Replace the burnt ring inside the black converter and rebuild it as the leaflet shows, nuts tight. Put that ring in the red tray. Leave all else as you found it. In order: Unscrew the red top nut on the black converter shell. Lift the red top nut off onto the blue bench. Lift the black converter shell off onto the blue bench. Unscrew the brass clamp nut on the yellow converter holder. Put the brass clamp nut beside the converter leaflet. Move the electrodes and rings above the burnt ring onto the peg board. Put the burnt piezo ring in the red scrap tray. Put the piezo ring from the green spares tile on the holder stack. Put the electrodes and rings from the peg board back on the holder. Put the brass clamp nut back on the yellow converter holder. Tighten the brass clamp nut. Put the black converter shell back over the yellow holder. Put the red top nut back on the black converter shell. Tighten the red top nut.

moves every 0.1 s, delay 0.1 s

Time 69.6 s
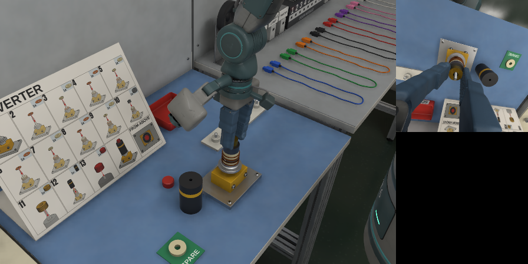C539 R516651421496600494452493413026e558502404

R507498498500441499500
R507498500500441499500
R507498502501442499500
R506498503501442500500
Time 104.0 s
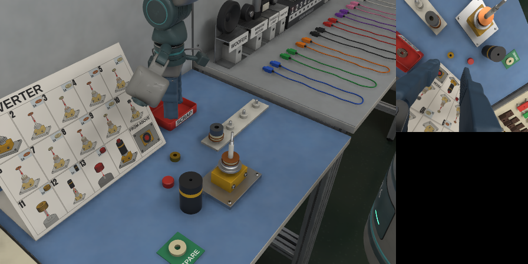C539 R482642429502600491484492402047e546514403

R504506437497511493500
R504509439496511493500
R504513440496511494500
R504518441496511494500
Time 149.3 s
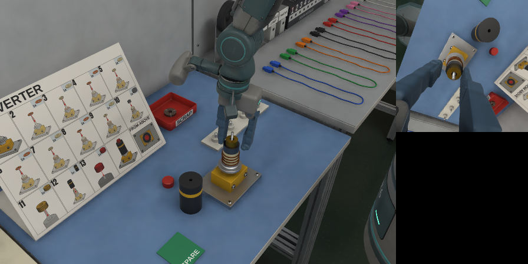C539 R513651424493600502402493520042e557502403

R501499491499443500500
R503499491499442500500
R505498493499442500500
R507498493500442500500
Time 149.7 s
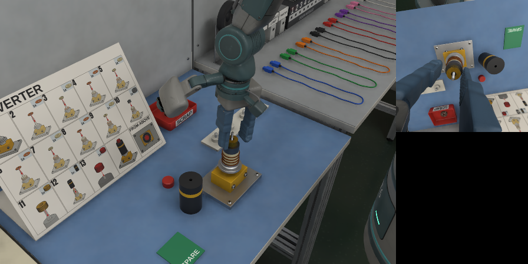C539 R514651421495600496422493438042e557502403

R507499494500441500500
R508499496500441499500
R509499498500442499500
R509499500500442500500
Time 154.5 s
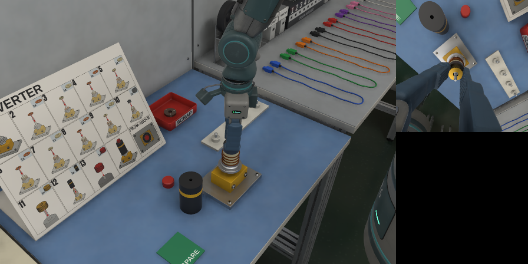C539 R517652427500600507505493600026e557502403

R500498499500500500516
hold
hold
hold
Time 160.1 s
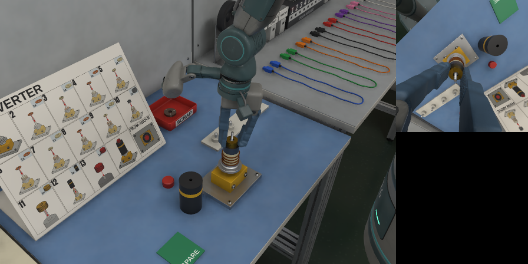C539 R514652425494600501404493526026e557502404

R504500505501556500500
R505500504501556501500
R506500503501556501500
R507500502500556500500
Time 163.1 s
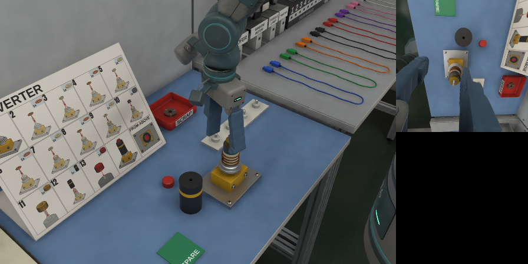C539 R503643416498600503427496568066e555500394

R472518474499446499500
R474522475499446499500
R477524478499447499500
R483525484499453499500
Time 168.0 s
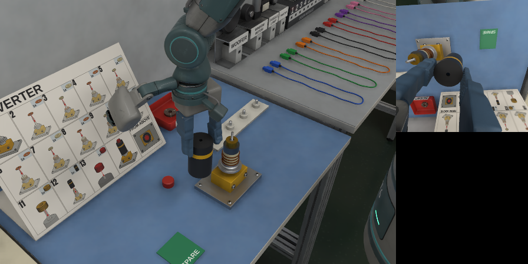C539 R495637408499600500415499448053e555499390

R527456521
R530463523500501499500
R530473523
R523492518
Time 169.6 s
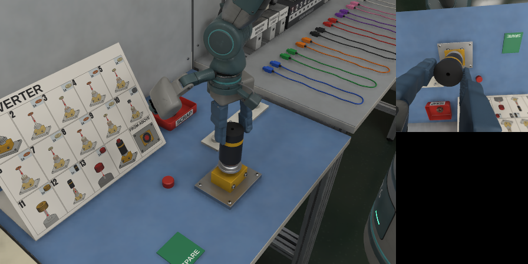C539 R511649420500600500414500449053e556502400

R501508499
R501503499
hold
hold
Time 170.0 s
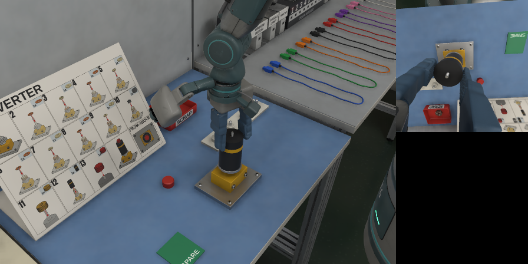C539 R511651420500600500414500449053e554504401

R501499500500500500515
R501499500500500500513
hold
hold
hold
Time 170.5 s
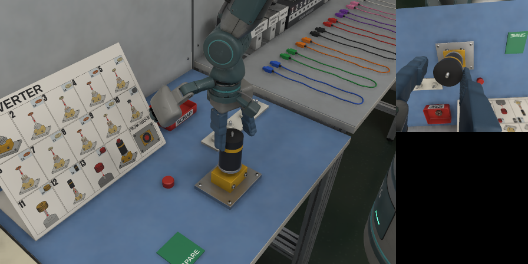C539 R511651421500600500414500449066e554504401

hold
R500499499
R499498498
R499488498
R500471499
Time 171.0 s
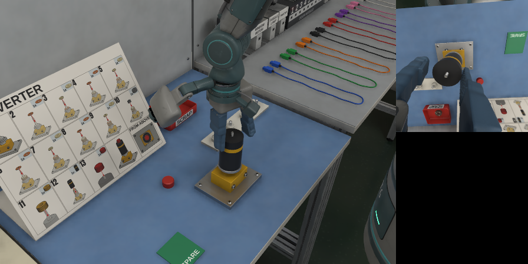C539 R511650420500600500414500449066e555503400

R497463499500498500478
R489466499500496500500
R475481498500494500500
R460499498500493500500
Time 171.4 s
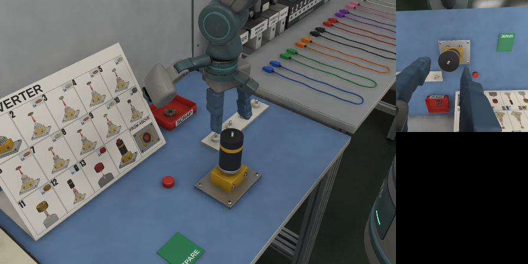C539 R505637420500600500417500444044e559497396

R454517498500492500500
R456530498500491500500
R462538498500491500500
R468544498500491501500
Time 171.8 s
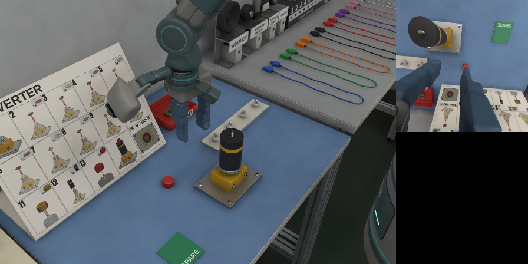C539 R486649419501600500425501434044e545512398

R475549499500491501500
R482552499500491501500
R488549499500492502500
R494540499500494502500
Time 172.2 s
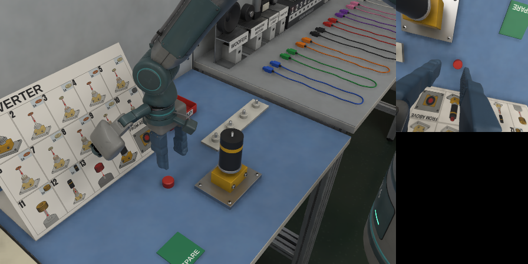C539 R477671419501600500434501425044e534531400

R499527500500496501500
R501513500500498501500
R501503500
hold
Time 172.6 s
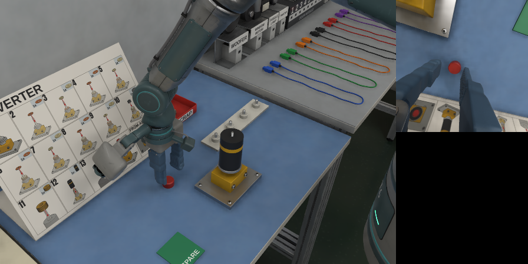C539 R476678419500600500437500422044e531537400

hold
R502505500
R502512500
R501516499
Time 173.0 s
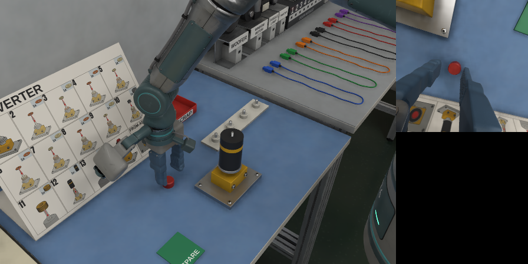C539 R477681419500600500437500422044e531539401

R501515500
R502509501
R503502502
hold
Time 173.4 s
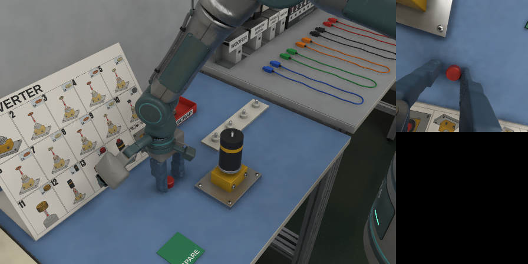C539 R477685419500600500437500422044e530543401

R502499501500500500474
hold
hold
hold
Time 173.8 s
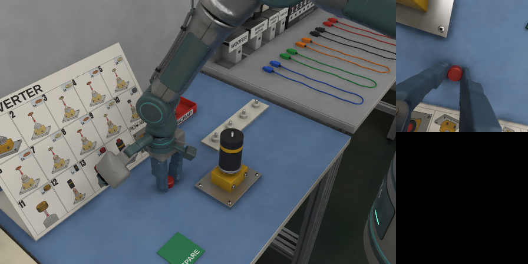C539 R477685419500600500437500422028e530543402

hold
R501495500
R501492500
R501489500
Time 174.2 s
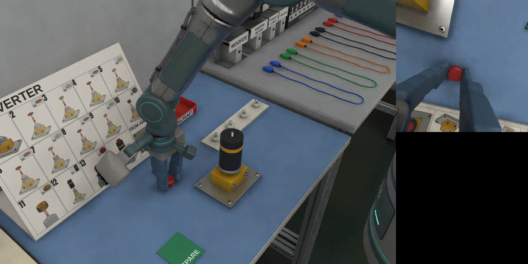C539 R477684420500600500437500422028e530541401

R502489499
hold
R500497500
hold
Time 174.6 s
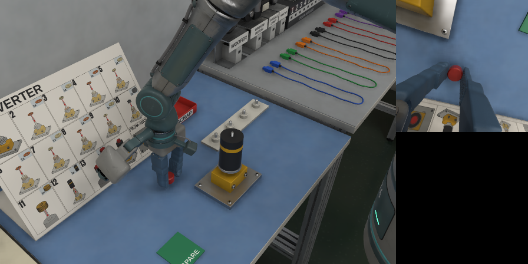C539 R477681419500600500437500422028e531539401

hold
R502487500500486501500
R504475500500470500500
R508465500500457500500
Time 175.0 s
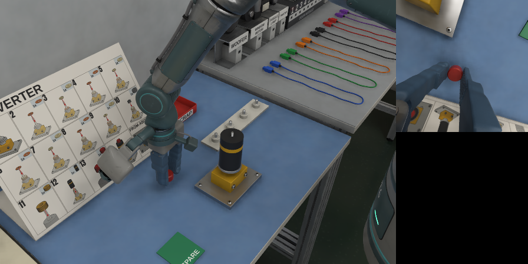C539 R477676420500600500456500410028e532535401

R512461501500449499500
R516460503500445499500
R521462504500444499500
R526464504500444499500
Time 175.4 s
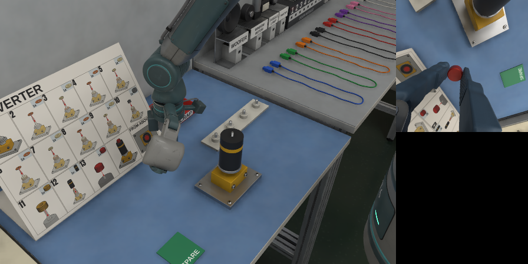C539 R484660421499600500535500406028e540520400

R529466504501444499500
R532470504501444499500
R534473505500444498500
R537476506500444498500
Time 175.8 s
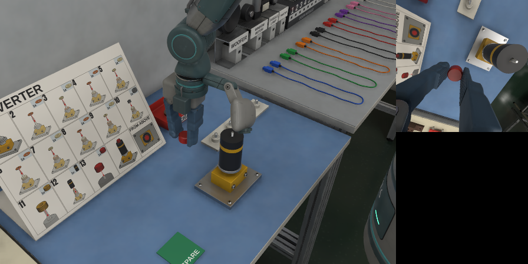C539 R497647423499600500594501465028e551506400

R539479506501444499500
R540483506501444499500
R540488506501446499500
R532497505500455499500
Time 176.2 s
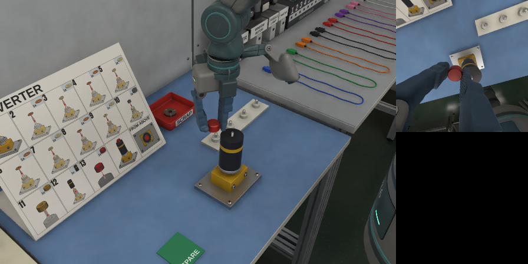C539 R513640425499600500589501546028e562496401

R523504503501466499500
R512505501501481499500
R504502500
hold
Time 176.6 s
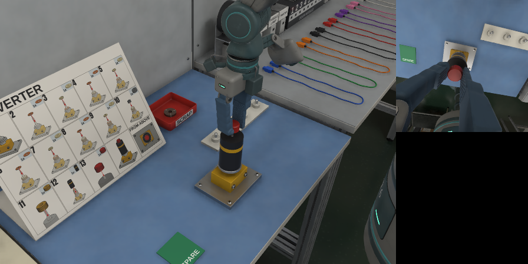C539 R519642426500600500569500572028e564496402

R501499499
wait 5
R500499499
hold
hold
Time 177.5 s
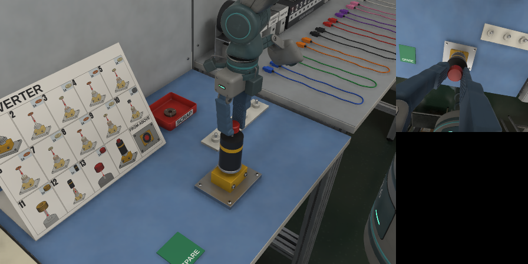C539 R519642426500600500570500572028e564496402

R501499499
hold
R501500499
R502502499
R502504499
R501506499
R501506499
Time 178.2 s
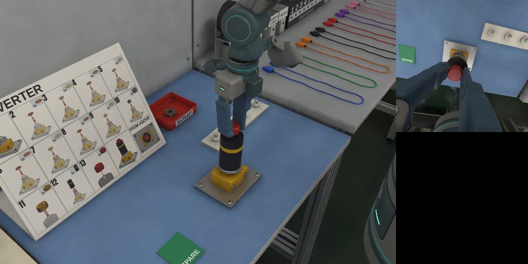C539 R520643426500600500570500572028e563497403

R501505499
R502502498500513500500
R503501495500536501500
R504501493500553501500
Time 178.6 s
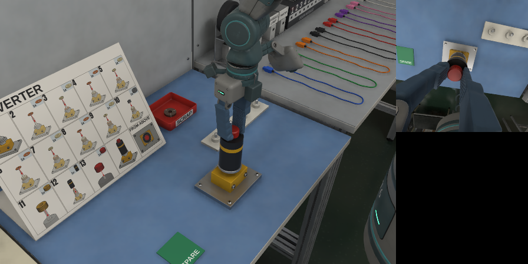C539 R520645426500600500580500560028e562498403

R503501492499558500500
R501501491499558500500
R499501491499559501500
R498501492499559501500
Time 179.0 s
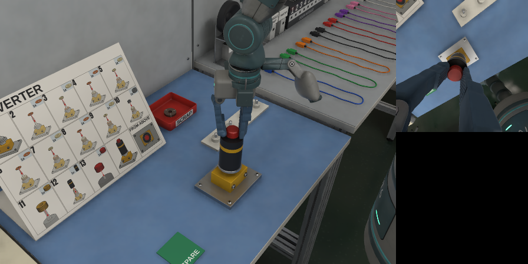C539 R521645423501600501598500478028e562497401

R496501492499558501500
R495501494499558502500
R494501495499559502500
R493501496500559502500
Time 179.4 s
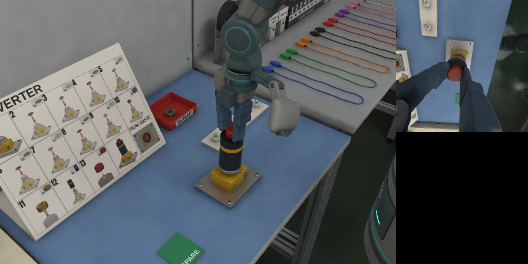C539 R519645421501600500545500411028e560498400

R493500498500558502500
R493500500500558502500
R494500501500559501500
R495500503501559501500
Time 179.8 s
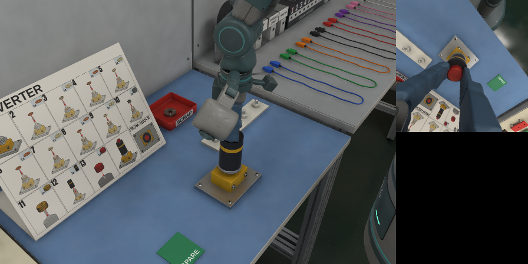C539 R516645420501600499459500409028e559499400

R496500504501559501500
R497500505501559501500
R498500506501559501500
R500500506501559501500
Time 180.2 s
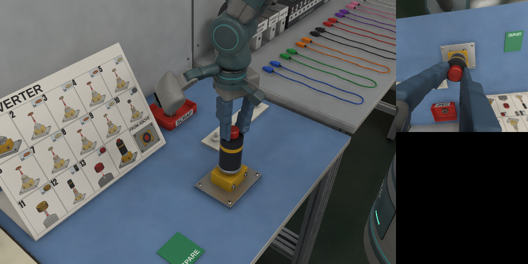C539 R514645423501600499403500474028e559500401

R502500506501559501500
R503500506501559500500
R505500505501559500500
R506500504501558500500
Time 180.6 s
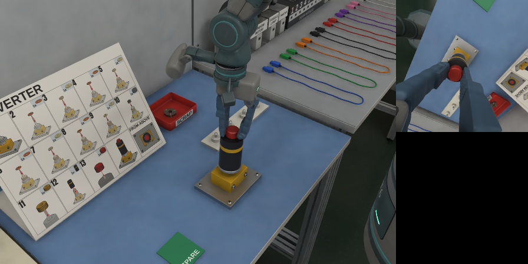C539 R514645426500600499419501559028e560500403

R507500503501558500500
R508500501501559500500
R508500500500559499500
R507500499500545499500
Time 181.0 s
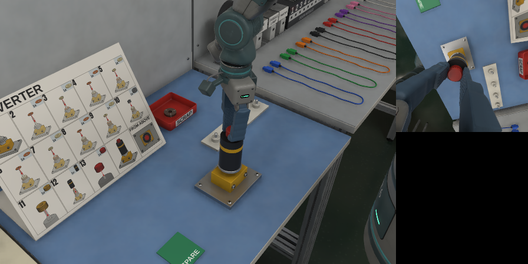C539 R517645427499600500494500600028e561499404

R504500498500521499500
R502500499500505499500
hold
hold
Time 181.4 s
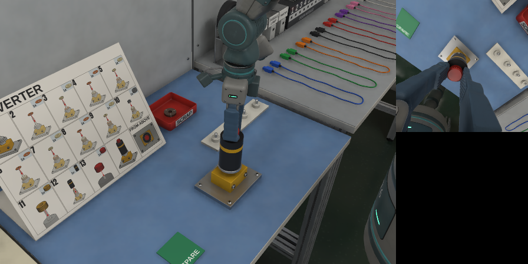C539 R518645427499600500524500597028e561499404

R501500499500500500516
hold
hold
hold
hold
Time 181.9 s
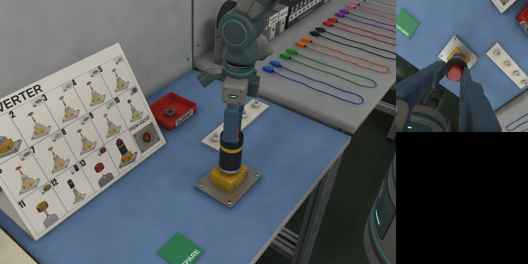C539 R518646427500600500524500597044e561499404

hold
R499499499500487500500
R496498501500463500500
R493497501501447500500
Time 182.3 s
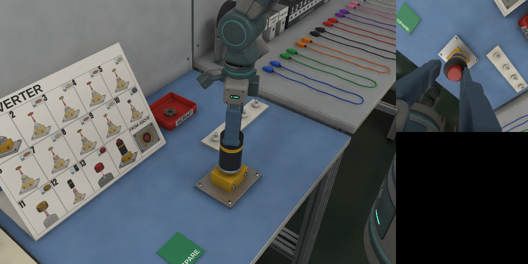C539 R517646428500600499499501600044e561499404

R492497498501442500500
R492498495500441500500
R494499494500441500500
R496499493500442500500
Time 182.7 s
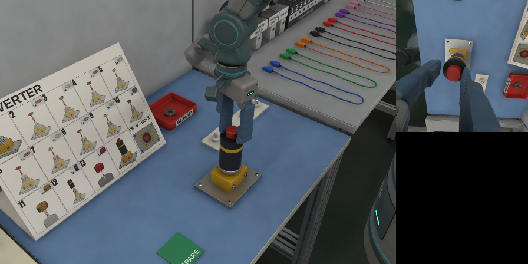C539 R514645426500600500422500562044e559500403

R497498491500442501500
R499498491500442501500
R501499491500442500500
R503499491500442500500
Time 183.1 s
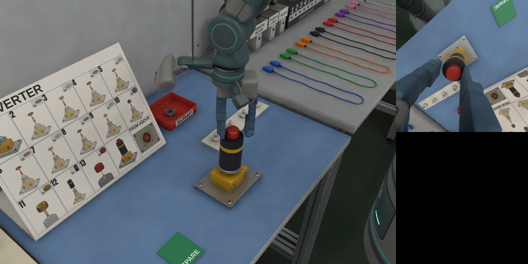C539 R513645423500600500402500479044e559499400

R505499491500442500500
R507499493500442500500
R508499494499442499500
R509499496499442499500
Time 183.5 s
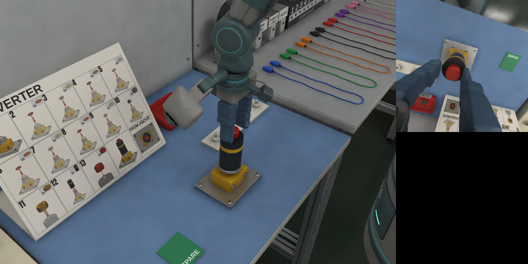C539 R515645420500600500455500411044e559498399

R509499498500442500500
R510499500500442500500
R510499501500442499500
R508499503500442499500
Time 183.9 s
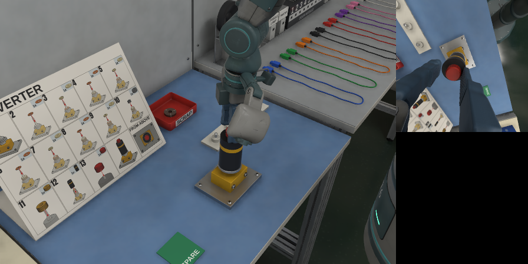C539 R519645420500600500540500408044e561497399

R507499505500442500500
R507499506500442500500
R506499507501442499500
R503499508501442499500
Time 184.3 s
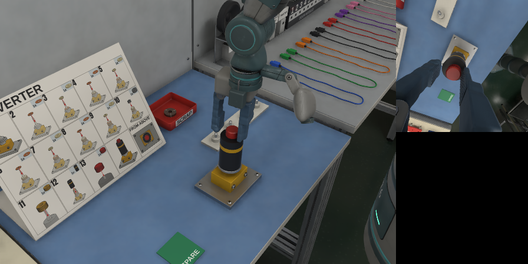C539 R521645422500600500596500473044e562497401

R500499508501442500500
R499499508500442500500
R497498506501441500500
R496498504501455500474
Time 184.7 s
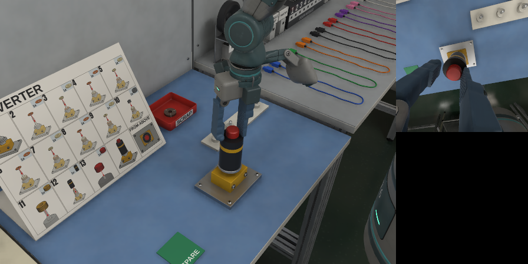C539 R520645426500600499582501558044e562498403

R497499501501479500500
hold
R501499499500500500500
R501499499
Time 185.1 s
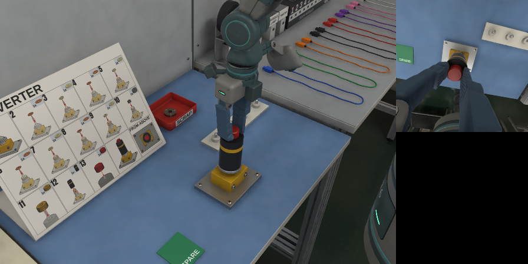C539 R520645426500600500569500572028e562498403

hold
R502499498500514501500
R504499495500537501500
R504499493500553501500
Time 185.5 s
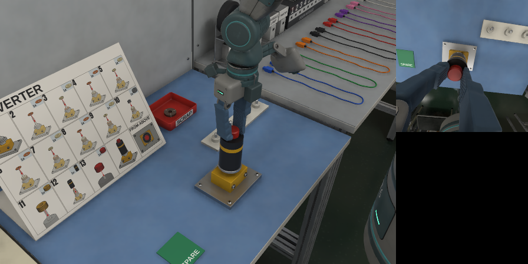C539 R520645426500600501585500552028e562498402

R503499492499557501500
R501499492498558501500
R500499491499558501500
R498499492499558501500
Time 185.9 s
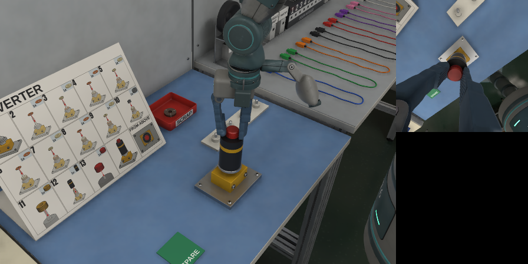C539 R520645423501600501595499467028e562497401

R496499493499558502500
R495499494499558502500
R494499495500558502500
R494499496500558502500
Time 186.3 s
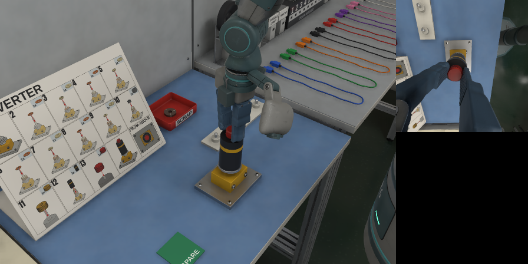C539 R518645420501600500535499406028e560498400

R493499498500558502500
R493499500500558501500
R494499501501558501500
R495499503501558501500
